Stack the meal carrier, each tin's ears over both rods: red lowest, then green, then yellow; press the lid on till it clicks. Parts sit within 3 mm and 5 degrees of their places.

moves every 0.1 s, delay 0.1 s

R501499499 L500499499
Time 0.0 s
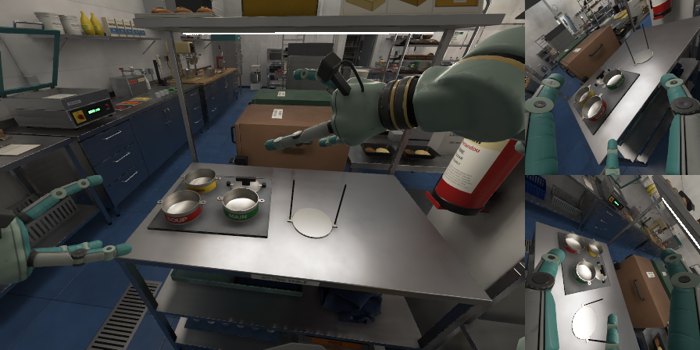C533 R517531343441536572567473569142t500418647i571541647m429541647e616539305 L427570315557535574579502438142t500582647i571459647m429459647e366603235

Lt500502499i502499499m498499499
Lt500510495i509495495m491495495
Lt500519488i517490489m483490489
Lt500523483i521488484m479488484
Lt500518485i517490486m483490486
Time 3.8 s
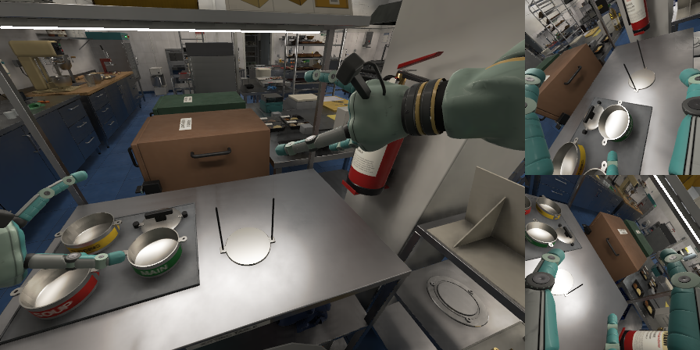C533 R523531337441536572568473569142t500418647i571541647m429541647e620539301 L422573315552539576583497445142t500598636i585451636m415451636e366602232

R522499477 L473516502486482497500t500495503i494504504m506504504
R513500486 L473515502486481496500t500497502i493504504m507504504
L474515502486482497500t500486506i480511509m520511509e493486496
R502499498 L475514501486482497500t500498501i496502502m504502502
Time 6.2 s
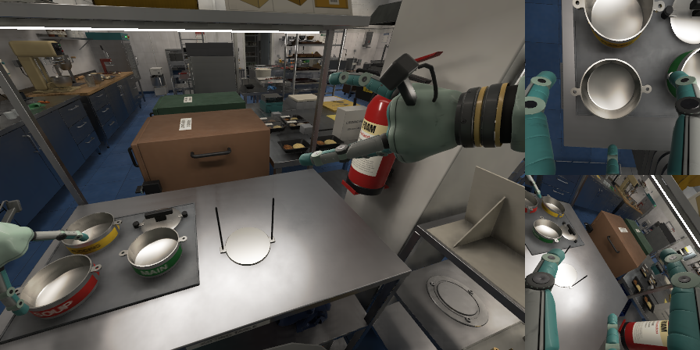C533 R530531330441536572567473569142t500418647i571541647m429541647e627541292 L370609319492597524564487575142t500591642i579455642m421455642e357575241

L496506499
hold
hold
hold
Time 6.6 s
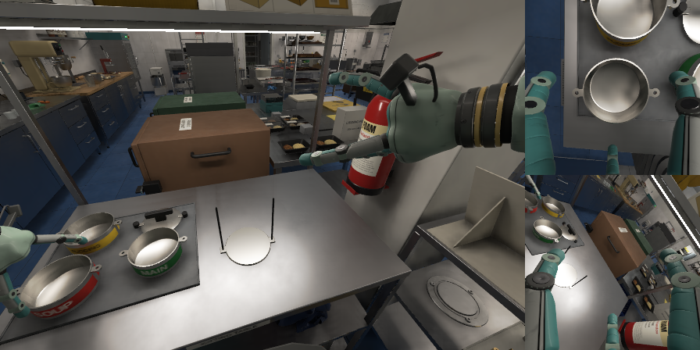C533 R530531330441536572567473569142t500418647i571541647m429541647e627541292 L368611319491597522563488577142t500591642i579455642m421455642e357575241

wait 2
R501498498 L501498499
L501497499
hold
R501498498
hold
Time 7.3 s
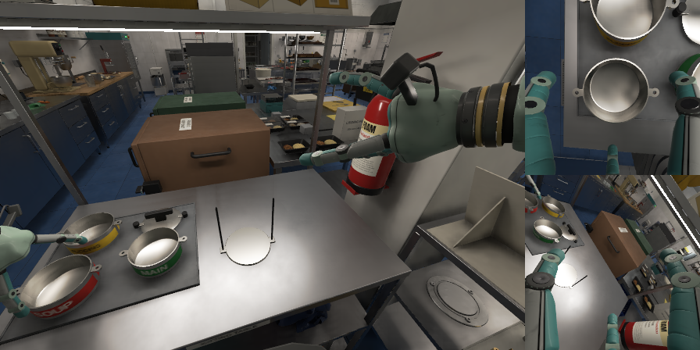C533 R530531330441536572567473569142t500418647i571541647m429541647e627541291 L368611319491597522563488577142t500591642i579455642m421455642e357575241

hold
L502511503
L503522506
L503529506
L502528504
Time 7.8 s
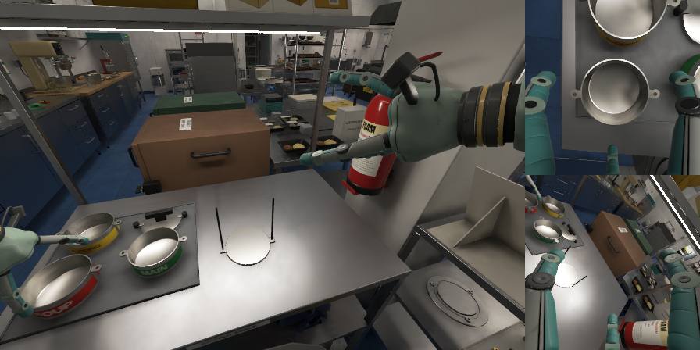C533 R530531330441536572567473569142t500418647i571541647m429541647e627541292 L369614320491597522563488577142t500591642i579455642m421455642e358577241

L501529502
L501531500
L500530499
L500525499
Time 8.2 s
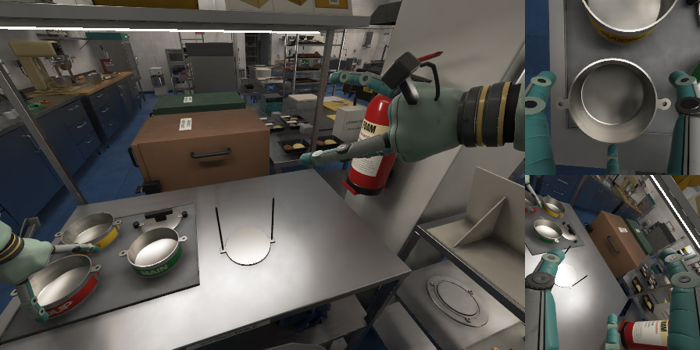C533 R530531330441536572567473569142t500418647i571541647m429541647e627541291 L369623322491597522563488577142t500591642i579455642m421455642e359582241

L500515499
hold
hold
Lt500494503i496502503m505502503
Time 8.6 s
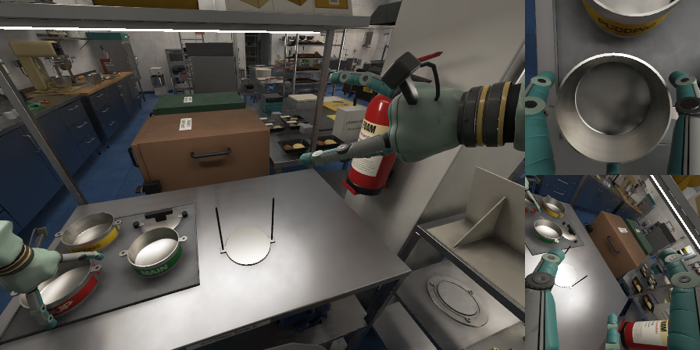C533 R530531330441536572567473569142t500418647i571541647m429541647e627541291 L369632322491597522563488577142t500591642i579455642m421455642e360585240

Lt500486505i489506505m511506505
Li489506504m511506504
Li490506502m509505502
Lt500504499i496502501m506504501
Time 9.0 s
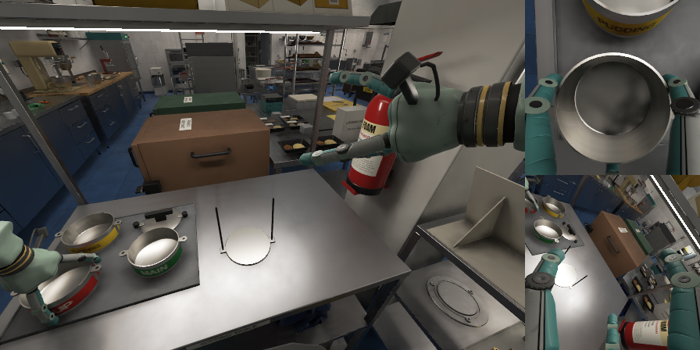C533 R530531330441536572567473569142t500418647i571541647m429541647e627541291 L369632321491597522563488577142t500580646i570460646m430460646e360585240

Lt500504499i491505503m509506503
Lt500486504i472516505m528517505
Lt500467505i454527501m546526501
Lt500462505i450529498m552529498
Lm552530498
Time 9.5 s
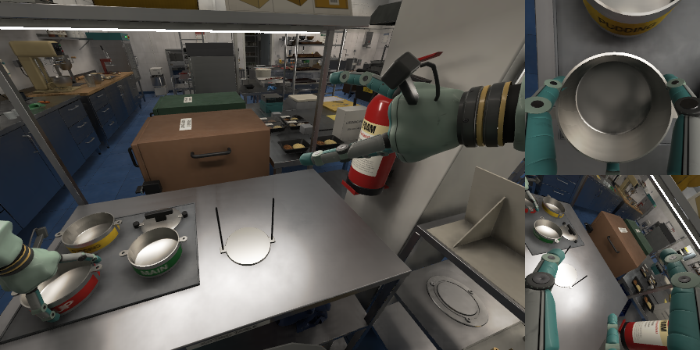C533 R530531330441536572567473569142t500418647i571541647m429541647e627541292 L369631321491597522563488577137t500580646i564463647m434463647e360585240

Li451531498m552531497
Lt500468505m552532497
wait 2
L501487499
L504474500i452532498
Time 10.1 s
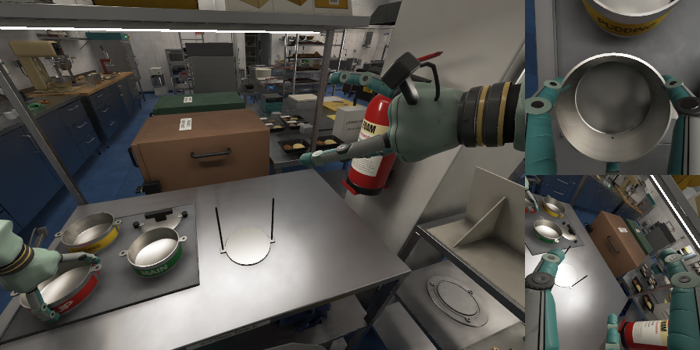C533 R530531330441536572567473569142t500418647i571541647m429541647e627541291 L369631321491597522563488577136t500578646i564462647m434462647e360585240

L513457503
L525449507t500467505i453533498m549532497
L541450512501501500500e504478533
L552456515e507474540
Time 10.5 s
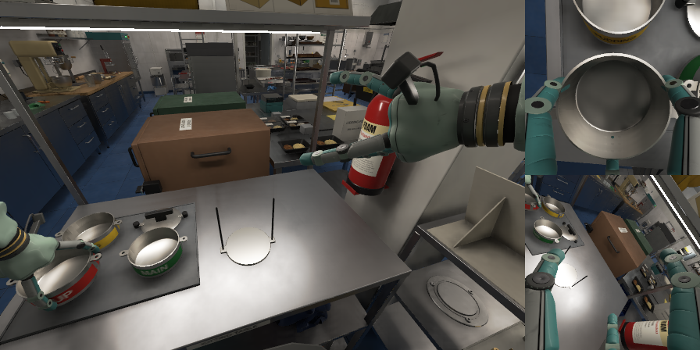C533 R530530329441536572567473569142t500418647i571541647m429541647e627541291 L372621322491597522563488577135t500579646i564462647m436463647e359580243

L559461517500502500500t500466505i453534498m548533497e510472544
L561463517500502500500e514470547
L561463518500502500500e518469549
L561464517500502500500i454534498e521467548
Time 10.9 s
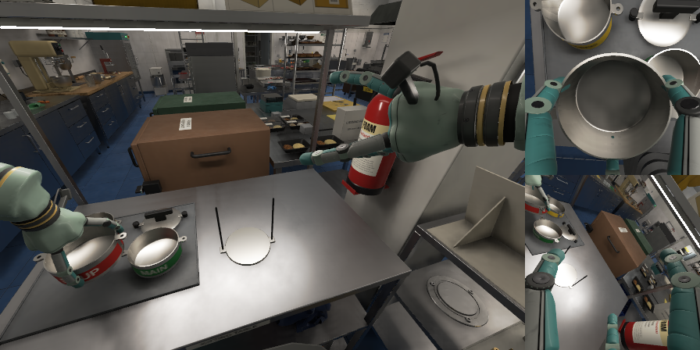C533 R530530329441536572567473569142t500418647i571541647m429541647e627541291 L391607328491597523564488576135t500579646i564462647m436463647e362571257

L561464517500503500500e525468548
Re499500501 L561464517500503500500e529466547
L562465518500503499500i455535498m547533497e534467547
L562466518500503499500
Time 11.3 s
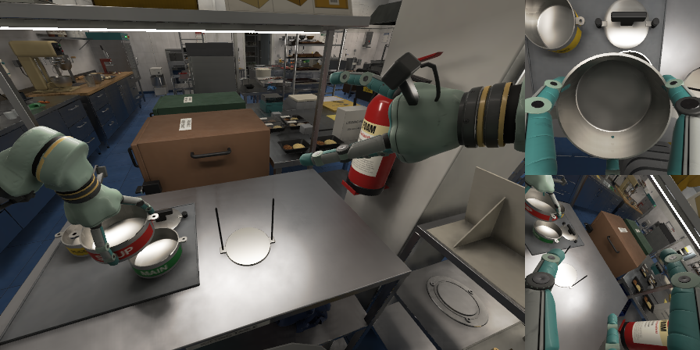C533 R530531329441536572567473569142t500418647i571541647m429541647e627541291 L411596334492597523566488574135t500579646i564463647m436463647e370560273

L563468518e541469543
L564470518501503500500e545470541
L565474518501503500500
L566478518i455534498m545533497
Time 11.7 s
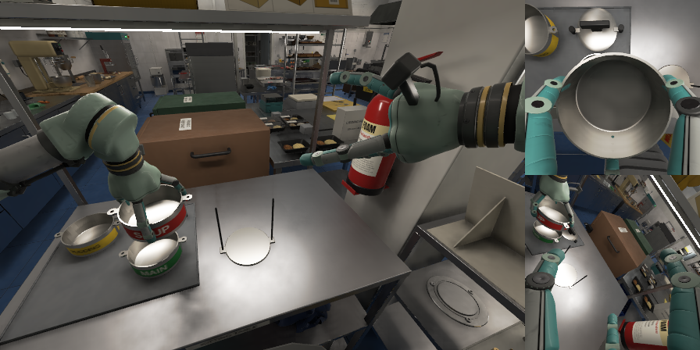C533 R530531329441536572567473569142t500418647i571541647m429541647e627541291 L436584342493597523569488572135t500579646i564463647m436463647e383549288

L566482519500503499500
L567485519
L567489520500503500500
L567493519501502500500t500464505i456535498
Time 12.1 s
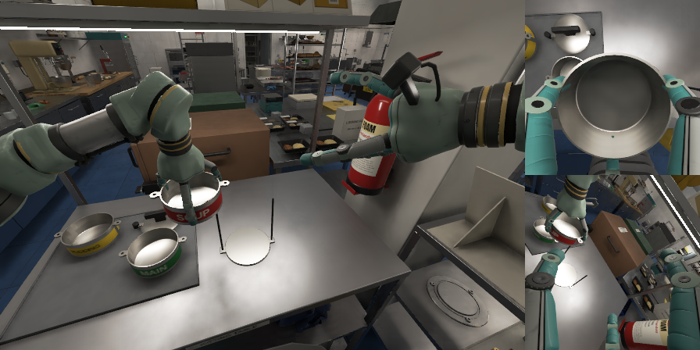C533 R530531329441536572567474569142t500418647i571541647m429541647e627541291 L458578349494597523571488570135t500580646i564463647m436463647e401542300

L564498518501502500500
L559503516501502499500i457535498m544534497
L547509513
L534512509
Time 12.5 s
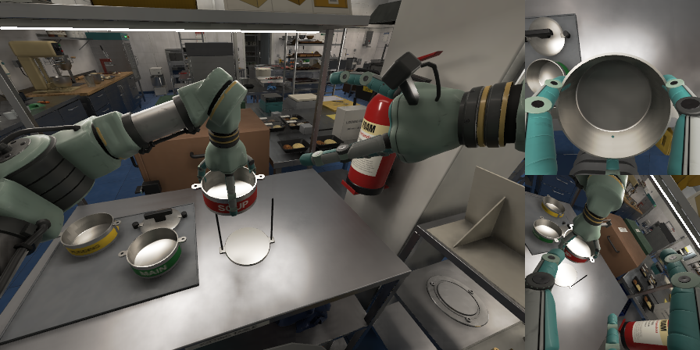C533 R530531329441536572567474569142t500418647i571541647m429541647e626541291 L480579356494597523572488568135t500580646i564464647m436464647e422539308

L518509504
hold
Li458534498m543534497
L499498498
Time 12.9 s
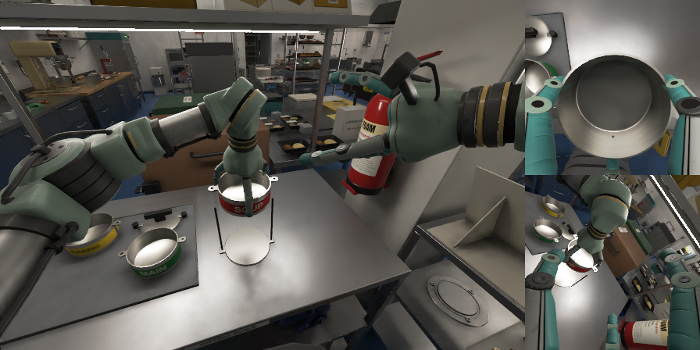C534 R530531329441536572567474569142t500418647i571541647m429541647e626541291 L487582358495597523573488568135t500580646i564464647m436464647e430541310

hold
hold
Lt500463505i459535499m542534498
hold
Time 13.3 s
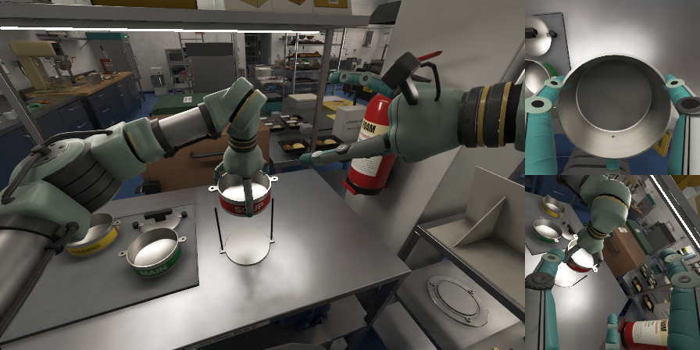C533 R530531329441536572567474569142t500418647i571541647m429541647e626541291 L487582358495597523573488568135t500580646i564464647m436464647e430541310

L498498498
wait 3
Li460535499m541534498
hold
L498505500498500500500
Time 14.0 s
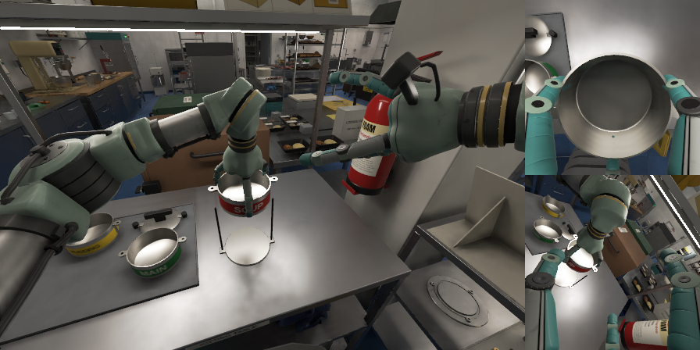C533 R530531329441536572567474569142t500418647i571541647m429541647e626541291 L487582358495597523573488568135t500580646i565464647m436464648e430541310

L498518502495500500500
L497530503494501500500t500462505i461535499m540534498
L498536502
L498533500
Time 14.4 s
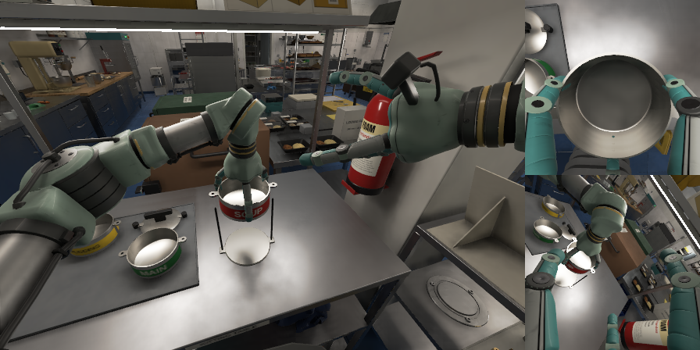C533 R530531329441536572567474569142t500418647i571541647m429541647e626541291 L486589359495598518573491568135t500580646i565464647m436464648e431544311

L499526498
L499519498i462535499m539534498
L499516498
L499512498
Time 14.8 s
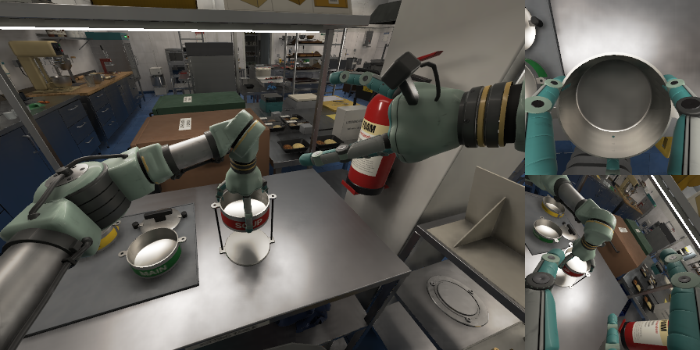C533 R530531329441536572567474569142t500418647i571541647m429541647e626541291 L486598359495598518573492568135t500580646i565464647m436464648e430551311

L499507498
Lt500461505m538535498
hold
hold
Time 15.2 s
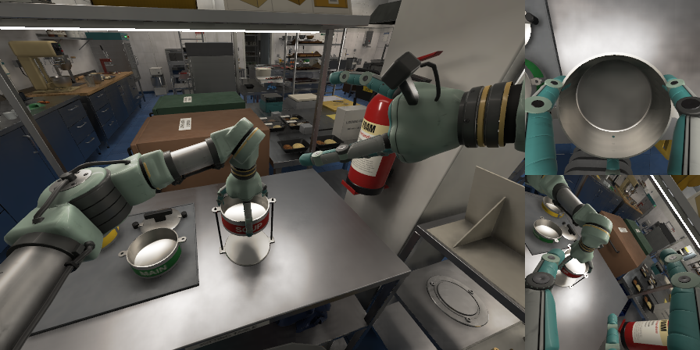C533 R530531329441536572567474569142t500418647i571541647m429541647e626541291 L486602359495598518573492568135t500580646i565464647m436464648e430554311

L499511499
L499526499i463535499m537534498
L499542499e499525500
L499548498e501531500
L500550498e502533499
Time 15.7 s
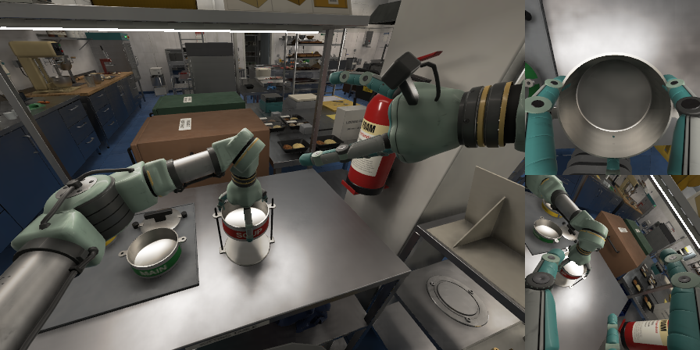C533 R530531329441536572567474569142t500418647i571541647m429541647e626541291 L486607359495598518573492568135t500580646i565464647m436465647e429559312

L500548498t500460505i464536499m536534499
L499541498
L499531498e503516499
L499517498e502505500
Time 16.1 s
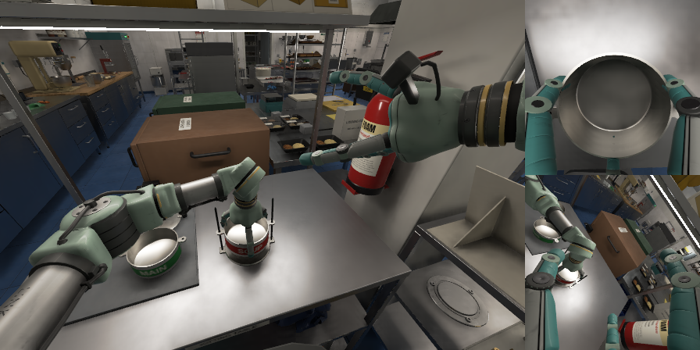C533 R530530329441536572567474569142t500418647i571541647m429541647e626541291 L486626359495598518573492568135t500580646i565464647m435465648e429569311

hold
hold
Li465536499
hold
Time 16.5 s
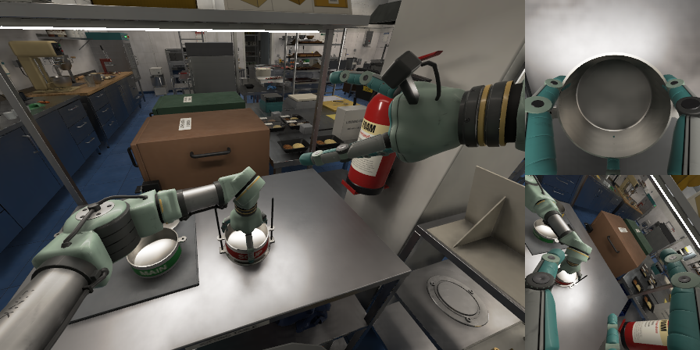C533 R530530329441536572567474569142t500418647i571541647m429541647e626541291 L486631359495598518573492568135t500580646i565464647m435465648e429570311

L499500498t500470506i470525502m529521502
Lt500490503i491509503m509509502
L499499498t500501500i501500500m499500500
Lt500502500i502499500m498499500
Lt500502501i502499501m497499501
Lt500502500i503499501m497499501
L500499499500500500500t500508495i511493495m490493495
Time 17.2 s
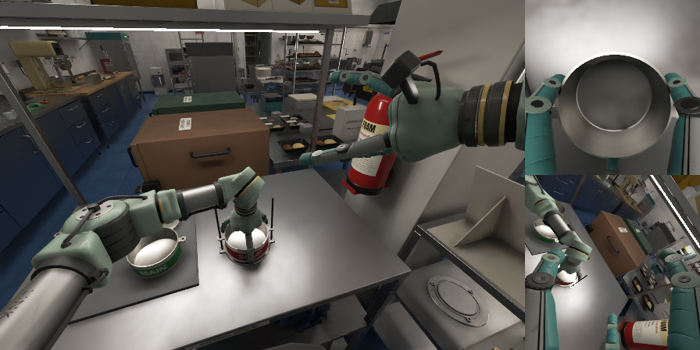C533 R530530329441536572567474569142t500418647i571541647m429541647e626541291 L486631358495598518573492568142t500585645i568462647m432463647e429570311

Lt500509494i512492493m491493494
Lt500505497i508494495
Lt500500501i502498498m496497497
Lm498498499
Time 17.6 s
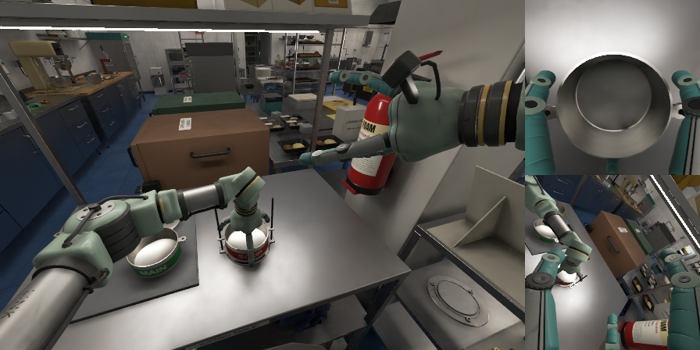C533 R530530329441536572567474569142t500418647i571541647m429541647e626541291 L486631359495598517573492568142t500593640i579455642m423457643e429570311

Lt500498501
hold
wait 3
L499487498
L499473498
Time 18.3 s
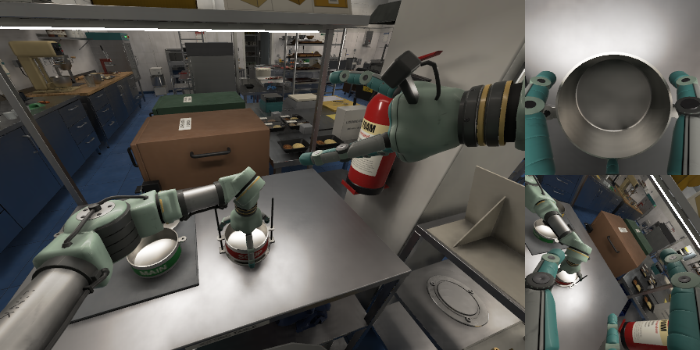C533 R530530329441536572567474569142t500418647i571541647m429541647e626541291 L486631359495598517573492568142t500591642i578455642m421455642e429570311

L499455499
L499444499
L499435498
L499431498
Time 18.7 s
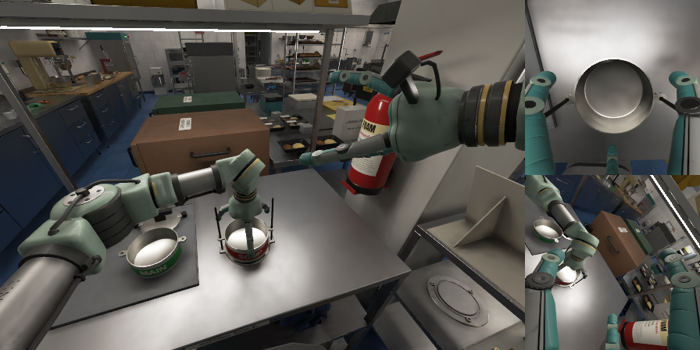C533 R530530329441536572567474569142t500418647i571541647m429541647e626541291 L486616359495598518573492568142t500591642i578455642m421455642e429562311

L494430498
L487435496e496458495
L469451493e477472491
L452472490500499500500
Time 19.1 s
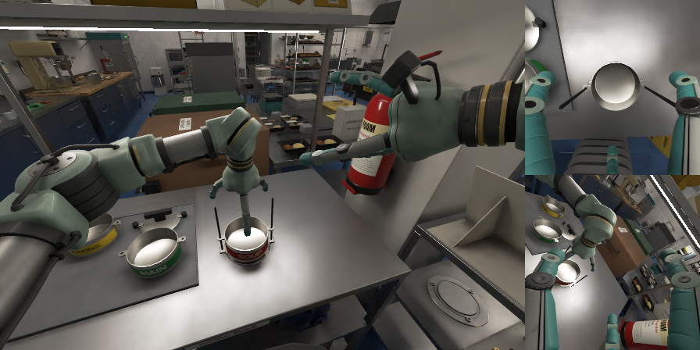C533 R530530329441536572567474569142t500418647i571541647m429541647e626541291 L485596358495598518573491568142t500591642i578455642m421455642e428546310

L438495488501498500500
L434512487501498500500
L435521487502498501500
L436524487502497501500
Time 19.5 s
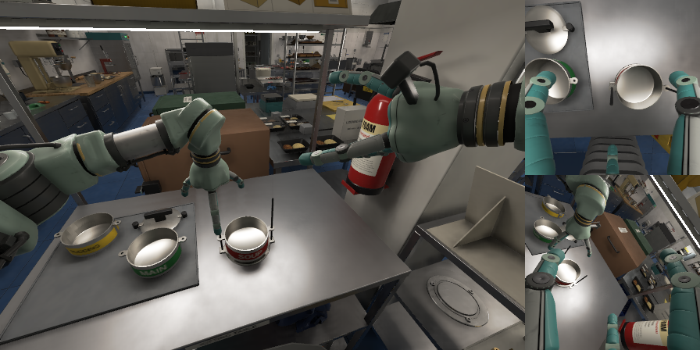C533 R530530329441536572567473569142t500418647i571541647m429541647e626541291 L464592355495598519572491569142t500591642i578455642m421455642e412543305

L437524487502497501500
L436525487502497500500e450524471
L436526487502498500500
L437527487502498500500
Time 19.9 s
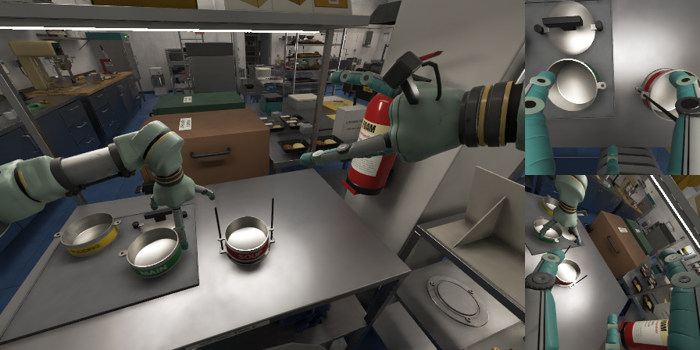C533 R530531329441536572567474569142t500418647i571541647m429541647e627541291 L443601351494597521570489571142t500591642i578455642m421455642e393550296

L442529488501498501500
L448531489501498501500
L461529491
L473524493501499500500
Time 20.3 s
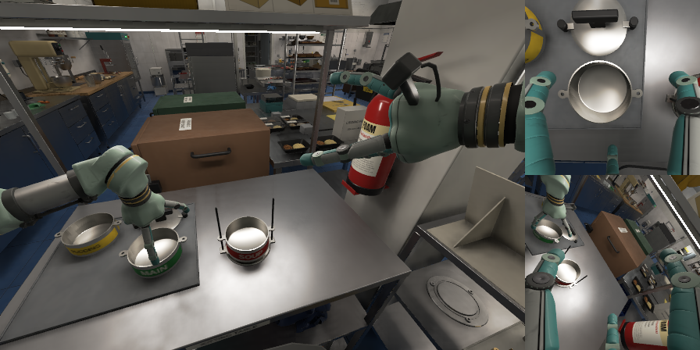C533 R530531329441536572567473569142t500418647i571541647m429541647e627541291 L424612348493597523568488572142t500591642i578455642m421455642e380557285

L486515496
hold
hold
hold
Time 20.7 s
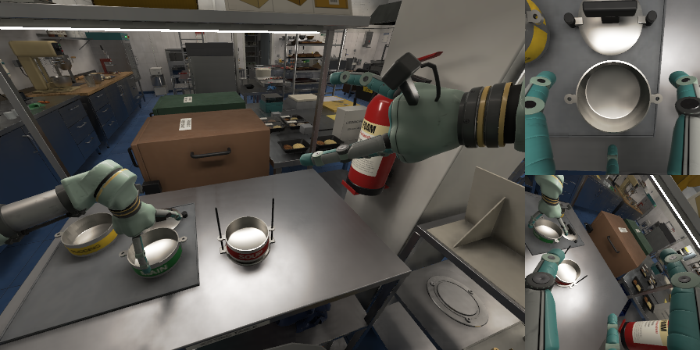C533 R530531329441536572567474569142t500418647i571541647m429541647e627541291 L418617346493597523568488572142t500591642i578455642m421455642e375562281

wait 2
L500510500
L501521501500499500500
L501531501
L500533500
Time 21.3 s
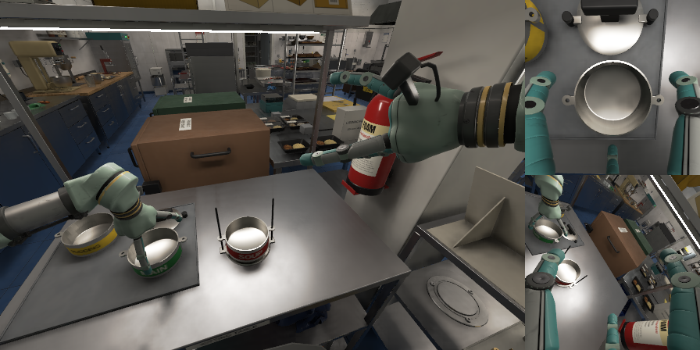C533 R530531329441536572567473569142t500418647i571541647m429541647e627541291 L418620347492597523568488573142t500591642i578455642m421455642e376564281

L499529499
L499521498
L500511499
hold
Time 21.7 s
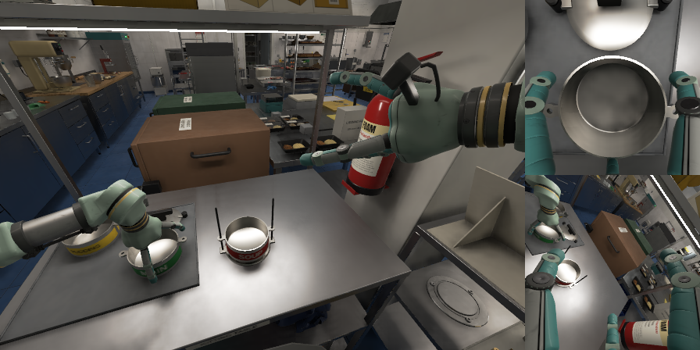C533 R530531329441536572567474569142t500418647i571541647m429541647e627541291 L418630347492597523567488573142t500591642i578455642m421455642e376569281

hold
Lt500496503i497502503m505503503
Lt500488505i490506505m511506505
Lt500488504i489506504m511506504
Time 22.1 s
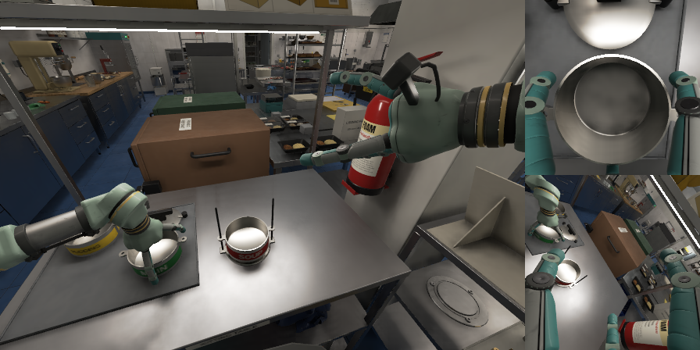C533 R530531329441536572567473569142t500418647i571541647m429541647e627541291 L419632347492597523567488573142t500590642i578455642m422455642e376570281

Lt500490503i489506503m509505503
Lt500496501i496502501m506504501
Lt500501500m502501501
Lt500496502i480511505m521512505
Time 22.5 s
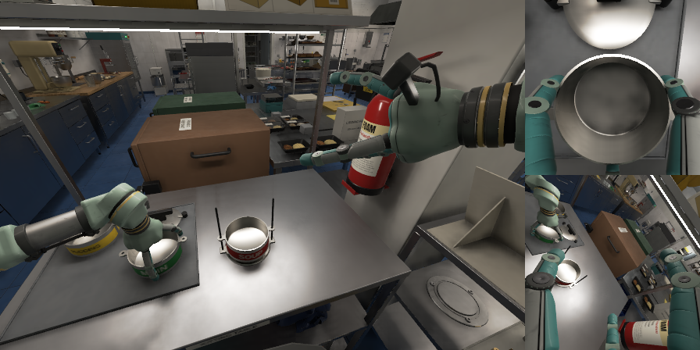C533 R530531329441536572567473569142t500418647i571541647m429541647e627541291 L419632347492597523567488573142t500578647i568461646m431461646e377570281

Lt500479505i459523504m540523504
Lt500465505i446531498m555531498
Lt500464504i449529497
Lm555529497
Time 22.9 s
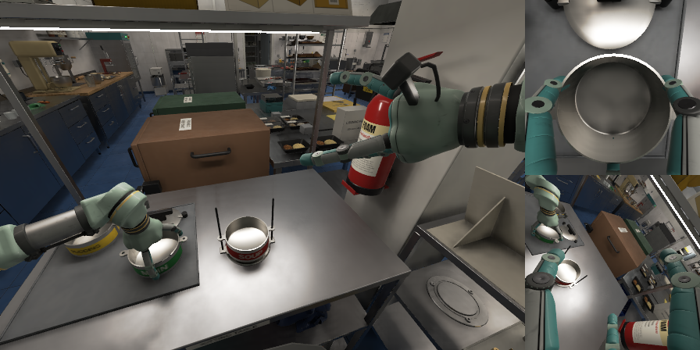C533 R530531329441536572567473569142t500418647i571541647m429541647e627541291 L419632347492597523567488573137t500578647i565463647m432463647e376570281

Lt500468504
Li450530497m556530497
hold
L499498498
L499489499
L500476499
L500458500
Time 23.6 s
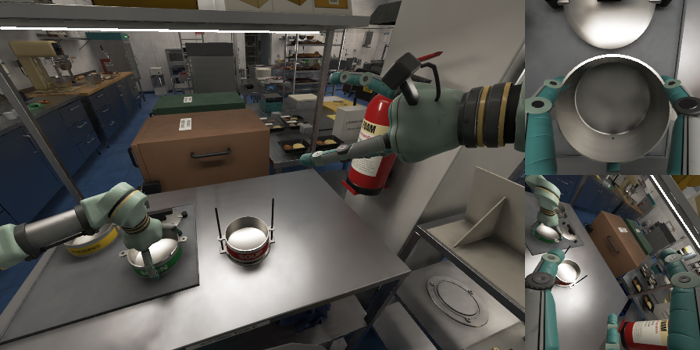C533 R530531329441536572567474569142t500418647i571541647m429541647e627541291 L418631347492597522567489573136t500577647i564463647m433463647e376570281

L501446499
L503437499t500468504i450531497m554529497
L506434499500501500500
L511432500
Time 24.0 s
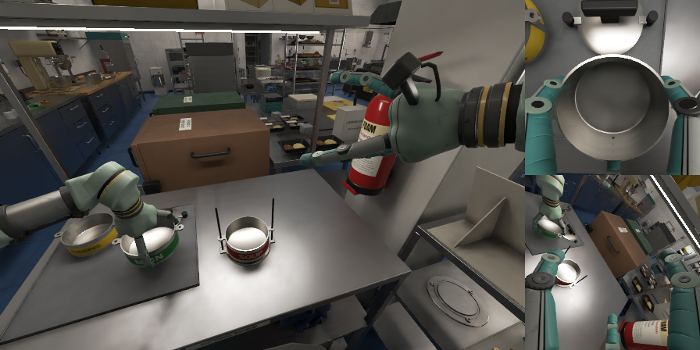C533 R530531329441536572567473569142t500418647i571541647m429541647e627541291 L419616347492597523567488573135t500577647i565463647m433464647e376561281

L515434501500502500500
L524438503
L533443505500502500500e526469520
L545453507t499468504i451532497m554528497e535472526
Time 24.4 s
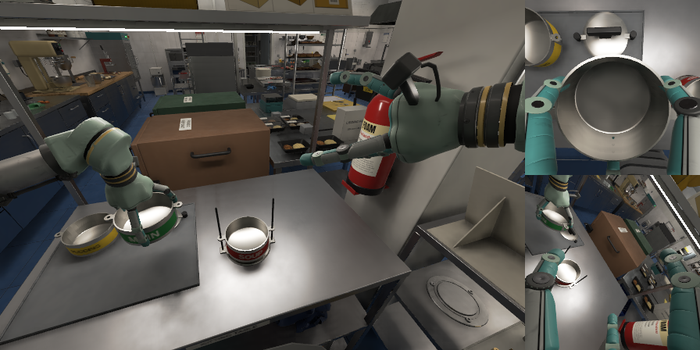C533 R530531329441536572567473569142t500418647i571541647m429541647e627541291 L423594348493597523568488572135t500577647i565463647m433464647e379547284

L553462508500502500500e541476529
L560474509
L563481509500502500500
L564488509
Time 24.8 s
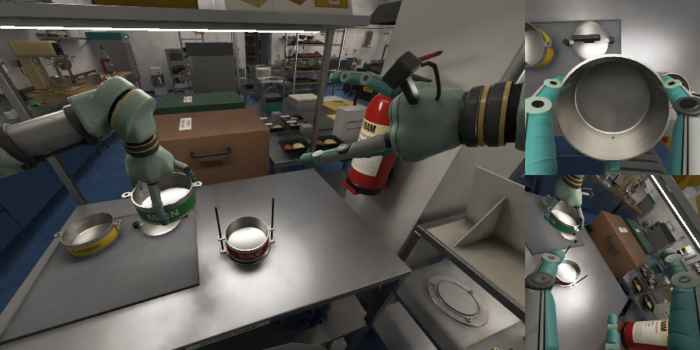C533 R530531329441536572567474569142t500418647i571541647m429541647e627541291 L440580351493597523570488571135t500577647i565463647m433463647e392537293

L564493509500502500500
L564497509
L564499509501502500500
L560502509e554504520
